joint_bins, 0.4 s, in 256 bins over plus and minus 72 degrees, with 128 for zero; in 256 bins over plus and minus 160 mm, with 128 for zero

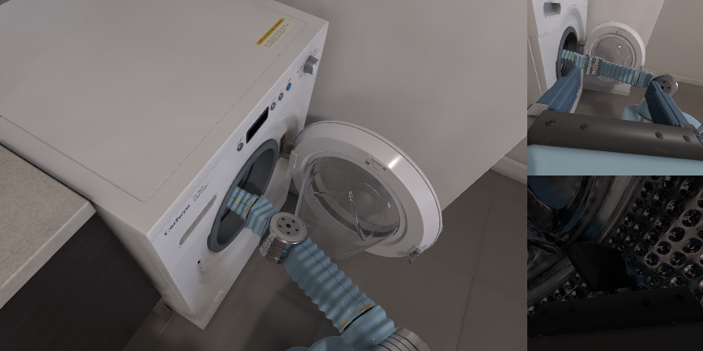R joints 29 88 92 30 135 -50 -128, 844 -208 460, 66 70 -27, -55 20 -81, 0. L joints 3 -9 -4 136 65 82 56, 312 72 694, -3 -100 -7, -100 2 4, 94. Torso joints 110. Camera 299 -19 1281, 23 -49 -84, -86 -51 6

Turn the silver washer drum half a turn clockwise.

128 126 135 128 132 126 127 0 128 128 128 128 128 128 128 255 128
